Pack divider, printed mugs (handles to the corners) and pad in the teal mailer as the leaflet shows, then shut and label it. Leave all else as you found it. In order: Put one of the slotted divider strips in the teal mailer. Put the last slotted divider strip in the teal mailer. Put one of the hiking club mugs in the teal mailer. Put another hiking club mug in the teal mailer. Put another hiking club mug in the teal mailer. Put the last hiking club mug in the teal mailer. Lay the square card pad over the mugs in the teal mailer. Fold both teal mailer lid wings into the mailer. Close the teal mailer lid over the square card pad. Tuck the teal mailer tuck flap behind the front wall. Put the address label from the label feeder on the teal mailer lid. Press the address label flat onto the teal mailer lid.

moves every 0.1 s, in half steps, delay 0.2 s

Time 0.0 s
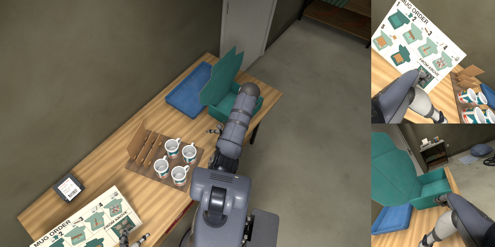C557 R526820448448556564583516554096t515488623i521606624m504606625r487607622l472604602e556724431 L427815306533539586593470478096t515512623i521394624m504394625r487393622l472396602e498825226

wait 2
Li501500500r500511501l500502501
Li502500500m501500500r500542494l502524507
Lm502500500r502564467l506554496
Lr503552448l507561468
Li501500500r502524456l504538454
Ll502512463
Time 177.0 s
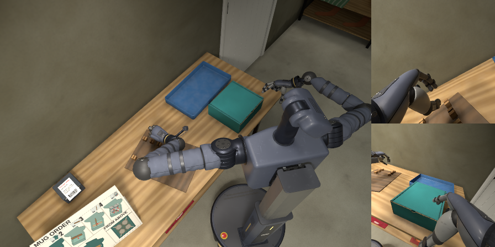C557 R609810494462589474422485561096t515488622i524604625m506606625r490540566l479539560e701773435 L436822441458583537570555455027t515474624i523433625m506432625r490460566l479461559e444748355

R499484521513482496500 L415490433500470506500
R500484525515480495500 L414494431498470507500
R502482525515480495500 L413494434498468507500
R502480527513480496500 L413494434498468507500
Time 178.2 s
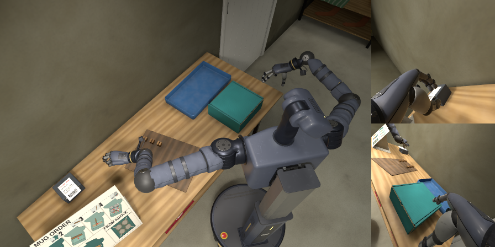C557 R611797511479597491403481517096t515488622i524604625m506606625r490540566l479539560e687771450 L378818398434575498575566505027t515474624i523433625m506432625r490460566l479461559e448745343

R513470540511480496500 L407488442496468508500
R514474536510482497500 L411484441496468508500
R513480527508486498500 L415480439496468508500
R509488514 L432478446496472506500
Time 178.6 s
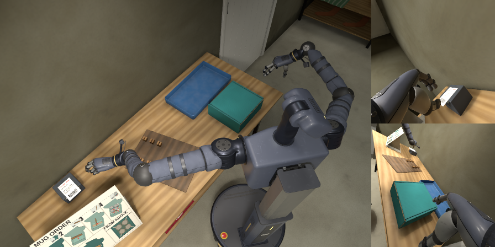C557 R614791520482598497402482500096t515487622i524604625m506606625r490540566l479539560e680767457 L358816384432571480568570521027t515474624i523433625m506432625r490460566l479461559e445747351

L452480461497480505500
L476488478499490503500
L494494494498496501500
hold
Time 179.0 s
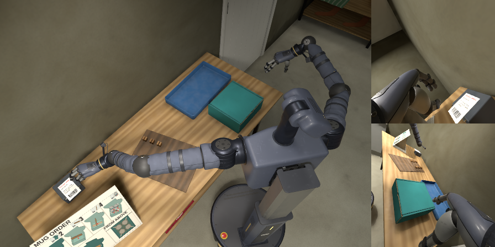C557 R615788524483599499402483493096t515488622i524604625m506606625r490540566l479539560e677765460 L343812372435568466560574532027t515474624i523433625m506432625r490460566l479461559e444751361

hold
hold
hold
hold
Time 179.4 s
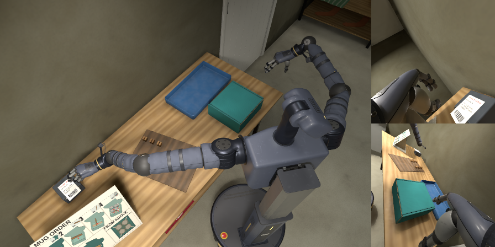C557 R615788524483599499402483494096t515488622i524604625m506606625r490540566l479539560e677765460 L342811372435567464559574532027t515474624i523433625m506432625r490460566l479461559e443751362

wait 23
R500502500 L500502500
R500510500e502506499 L500510500e501510502
R500524500e502520499 L500524500e500524500
R500538500e502536499 L500538500e500538500
R500548500e502546499 L500548500e499546504
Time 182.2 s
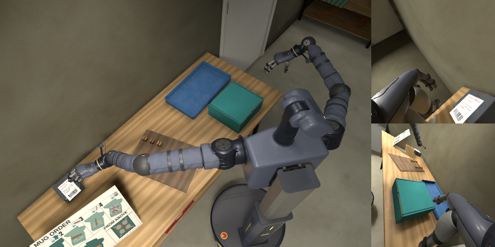C557 R615789523483599499402483494096t515488622i524604625m506606625r490540566l479539560e677765460 L342812372435567464559574532027t515474624i523433625m506432625r490460566l479461559e443752362

R500554500e501550497 L500554500e501548508
R502552499e499548498 L500552500e500548506
R502542499e500542500 L502542499e500542500
R500536500e500538500 L502536499e499538498
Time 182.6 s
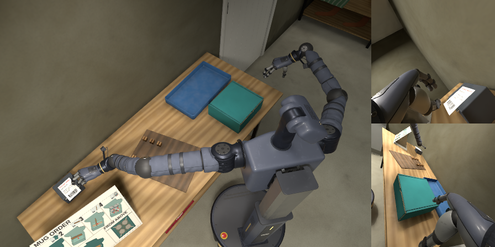C557 R615799523483599499402483494096t515488622i524604625m506606625r490540566l479539560e677774460 L342822372435567464559574532027t515474624i523433625m506432625r490460566l479461559e443761363

R500538500e500540500 L500538500e500540500
R500542500e500542500 L500542500e500542500
R500542500e500542500 L500542500e500542500
R500540500e500540500 L500540500e500540500
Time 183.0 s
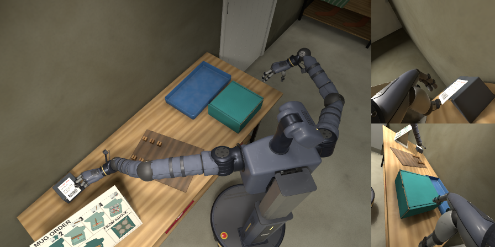C557 R615808523483599499402483494096t515488622i524604625m506606625r490540566l479539560e677783460 L342831371435567464559574532027t515474624i523433625m506432625r490460566l479461559e443770363

R502534499e500538500 L500534500e501538496
R500524500e501532502 L500524500e501532489
hold
hold
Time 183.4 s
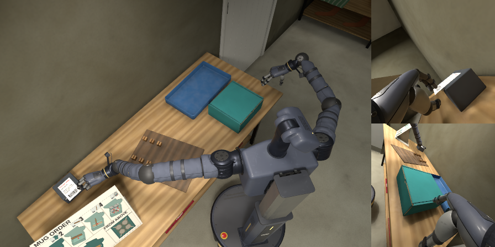C557 R615817524483599499402483494096t515487622i524604625m506606625r490540566l479539560e677792460 L342841372435567464559574532027t515474624i523433625m506432625r490460566l479461559e443779363

hold
R502502499
hold
hold
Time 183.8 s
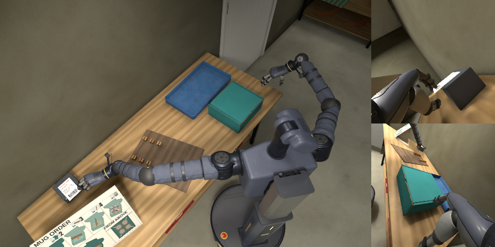C557 R615818524483599499402483494096t515488622i524604625m506606625r490540566l479539560e677794460 L342841371435567464559574532027t515474624i523433625m506432625r490460566l479461559e443781362

hold
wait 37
L487502492501500502500
L472504484
L467502481
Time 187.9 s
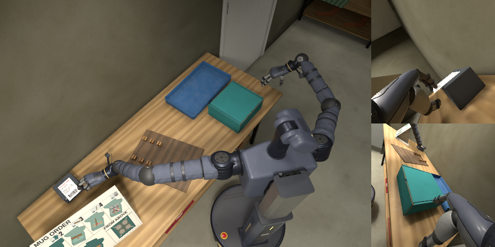C557 R616818524483599499402483494096t515488622i524604625m506606625r490540566l479539560e677794460 L342841371435567464559574532027t515474624i523433625m506432625r490460566l479461559e443781362

L472500484498498501500
L484500489
L495500497500500500500
hold
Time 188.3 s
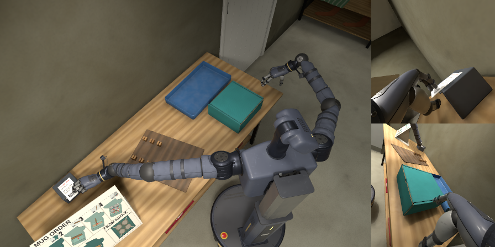C557 R615818524483599499402483494096t515488622i524604625m506606625r490540566l479539560e677794460 L335842368435566463558575533027t515474624i523433625m506432625r490460566l479461559e443784367

hold
hold
hold
hold
R500500500
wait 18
Lt500495500i500505500m500505500
L500498500
Lt500495500i500505500m500506500
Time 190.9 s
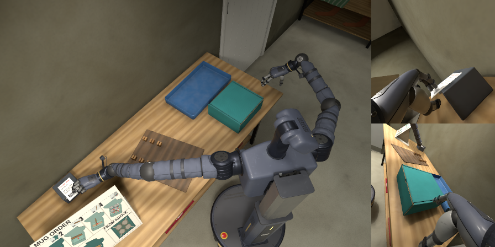C557 R615818524483599499402483494096t515488622i524604625m506606625r490540566l479539560e677794460 L335842368435566464558575533027t515474624i523433625m506432625r490460566l479461559e443784368

Lt500496500i500505500m500506500
Lt500496500i500505500m500506500
Lt500496500i500505500m500506500
Lt500496500i500506500m500506500
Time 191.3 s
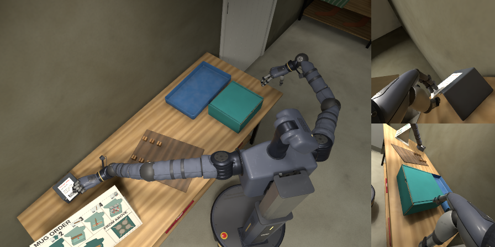C557 R615818524483599499402483494096t515488622i524604625m506606625r490540566l479539560e677794460 L335842368435567464558575533015t515468624i523439626m506439626r490460566l479461559e443784368

Lt500496500i500505500m500506500
Lt500495500i500506500m500501499
Lt500494499i500501499
Lt500495498i499504498m500505497
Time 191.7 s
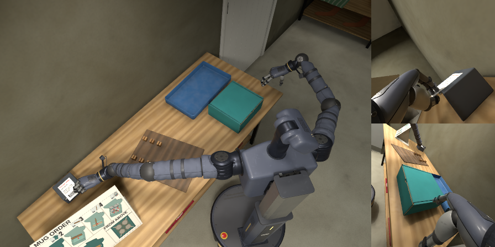C557 R616818524483599499402483494096t515488622i524604625m506606625r490540566l479539560e677794460 L335841368435566463558575533006t515465625i524444626m506444627r490460566l479461559e443784368

Lt500492497i499506497m500507498r500500498l500500499
L499498498r500500497l500500498
L500494500m499506498
L500482500i498507498r500500497l501499498
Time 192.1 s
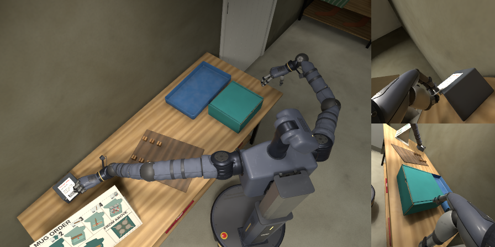C557 R616818524483599499402483494096t515488622i524604625m506606625r490540566l479539560e677794460 L335841368435566463558575533003t516463624i524445626m507445625r490460566l479461559e443784368

L501468502t500494498m499505498l501499498
L503460501t501492498i498506498r500499498l501499498
L502458499t501491497m500504498r500499498l500500498
L502452499t501490497i499505498m500505498r500499498l500500498
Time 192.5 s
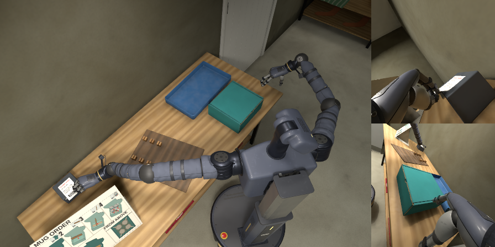C557 R615818524483599499402483494096t515488622i524604625m506606625r490540566l479539560e677794460 L335838368435567463558575533000t516461624i524448625m506449625r490460562l479460556e443782364

L499444498t501489496i499506498m500506497r499499498l500500498
L501436502499504498500t501488496m499506497r499499498l500499498
L506432511496510495500t501486495i498507497m499507496r499499498
L521438531495516491500
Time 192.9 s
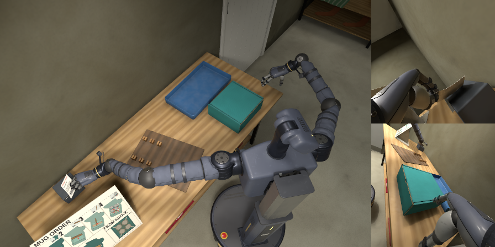C557 R615818524483599499402483494096t515488622i524604625m506606625r490540566l479539560e677794460 L335827368435567463558575533000t516460624i524449625m507449625r490459560l479460554e444778357

L540454558494526487500t501485494i498508497m499508496r500499498l500499498
L555470579494532487500
L564482586497534490500
L568490587498534492500
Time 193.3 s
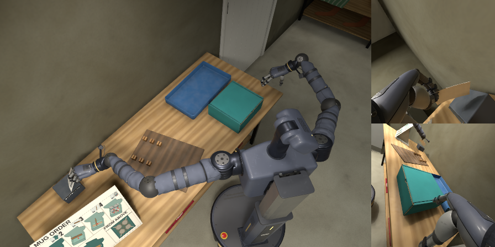C557 R615818524483599499402483494096t515488622i524604625m506606625r490540566l479539560e677794460 L340815375436570469567571523000t516460624i523449625m507449625r490458558l478459552e447776345

L570494585498534492500
L571498582499534492500
L573500581499534492500
L575500581500534494500
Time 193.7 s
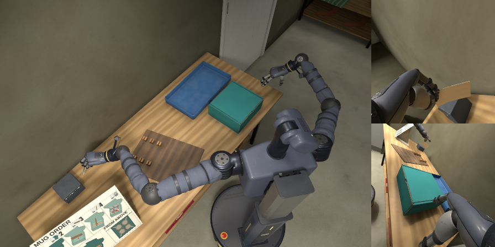C557 R615818524483599499402483494096t515488622i524604625m506606625r490540566l479539560e677794460 L354811394434573483574567503000t516460624i524449625m506450625r490457557l478458551e450774338

L579500580501534496500
L579498575501536496500
L579498575501536496500
L580498573501536496500e503504495
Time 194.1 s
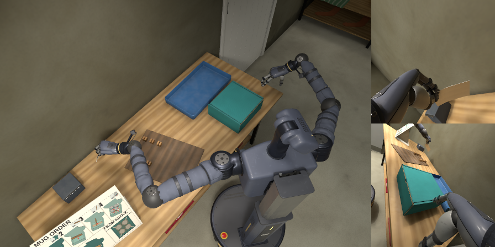C557 R615818524483599499402483494096t515488622i524604625m506606625r490540566l479539560e677794460 L370811411435576499575564484000t516460624i524449625m506450625r490457557l478458551e451773335

L580498573501536496500e501504497
L582496570501538496500e501502497
L584496570499538496500
L585496567499538498500
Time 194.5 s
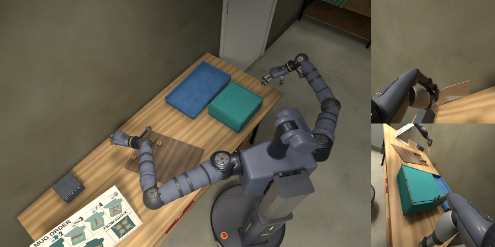C557 R615818524483599499402483494096t515488622i524604625m506606625r490540566l479539560e677794460 L386810426438577514571562467000t516460624i524449625m506450625r490457557l478458551e452773333

L587496566501538497500
L588496564501538496500
L587496562499538496500
L587494560499538498500
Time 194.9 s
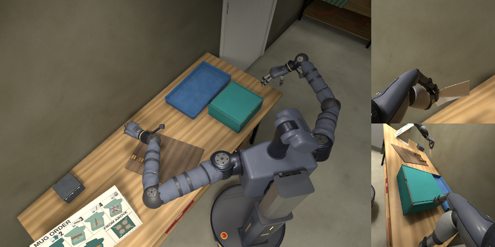C557 R615818524483599499402483494096t515488622i524604625m506606625r490540566l479539560e677794460 L404810441446579530560561448000t516460624i524449625m506450625r490457557l478458551e451773334

L588492558501538497500
L588492558501538497500
L590492557499540498500
L589492555499540498500
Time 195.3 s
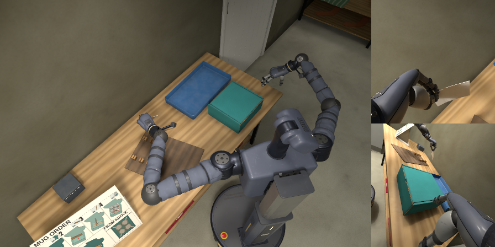C557 R615818524483599499402483494096t515488622i524604625m506606625r490540566l479539560e677794460 L426808457459580545542560432000t516460624i524449625m506450625r490457557l478458551e450772338

L591492552499538498500t500486495r500500499
L592492550499538498500
L592490550499538498500
L592488550499538498500
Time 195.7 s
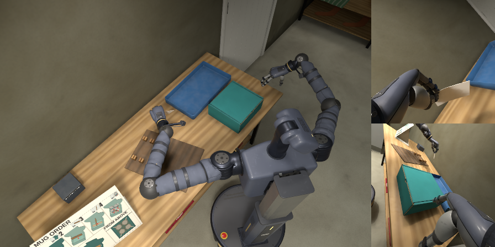C557 R615818524483599499402483494096t515488622i524604625m506606625r490540566l479539560e677794460 L446807469475580554521559422000t516460624i524449625m506450625r490457556l478458551e447773345

L594490549499538496500
L594490549499538496500
L595488547499538498500
L597488546499538498500
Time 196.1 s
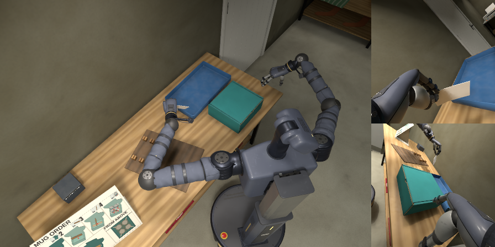C557 R615818524483599499402483494096t515488622i524604625m506606625r490540566l479539560e677794460 L467805480492581558500558418000t515460624i524449625m506450625r490457556l478458551e444775356

L598488544499538498500e496510577
L598488544499538498500e499500580
L600488543499536498500e504496583
L600488541499536496500e511502587
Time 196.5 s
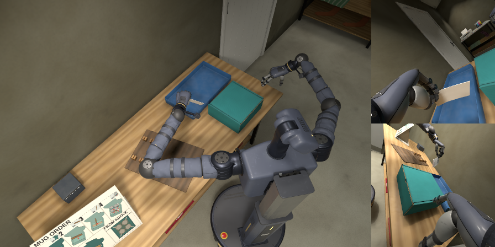C557 R615818524483599499402483494096t515488622i524604625m506606625r490540566l479539560e677794460 L489803490509582557478557421000t515460624i524449625m506450625r490457556l478458551e443778371

L601488539499536496500e516500587
L601490539499536496500e520494588
L602490536501536496500
L602492536501536496500
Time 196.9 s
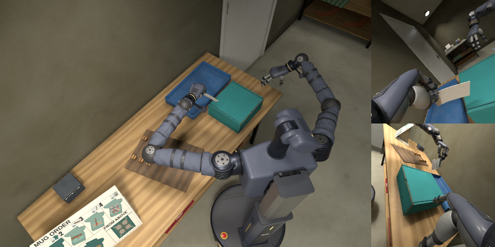C557 R615818524483599499402483494096t515488622i524604625m506606625r490540566l479539560e677794460 L511800498526582551458557429000t515460624i524449625m506450625r490457556l478458551e445778390

L604494536501534496500
L603498534503534495500
L603502532504534492500
L593510528505532490500
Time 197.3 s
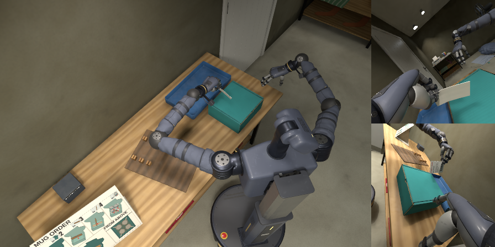C557 R615818524483599499402483494096t515488622i524604625m506606625r490540566l479539560e677794460 L534798506541581542443558442000t515460624i524449625m506450625r490457556l478458551e452780409

L579522523507528489500
L553530514508520491500e542552533
L525530506506510494500
L504522501503504497500
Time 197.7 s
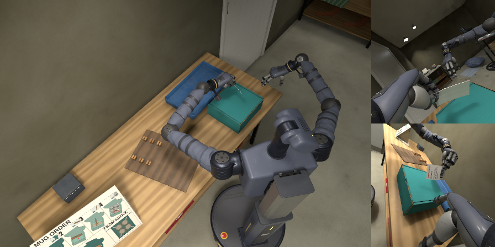C557 R616818524483599499402483494096t515488622i524604625m506606625r490540566l479539560e677794460 L555800511555577533435564459000t515460624i524449625m506450625r490457556l478458551e465792425

L499512498
hold
hold
hold
